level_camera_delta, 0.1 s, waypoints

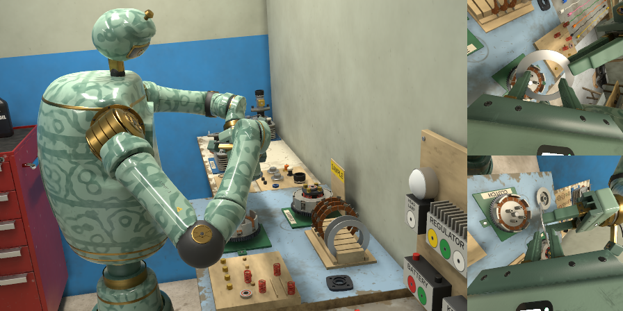R -4 452 1266, -10 64 76, -8 -77 64, 16. L -11 484 1316, 8 77 -64, -63 -46 -63, 57. Base. Camera 1519, -2 31 95, 100 7 0

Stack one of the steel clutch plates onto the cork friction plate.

R501491490500500500500 L500500500500499499502 B500500500
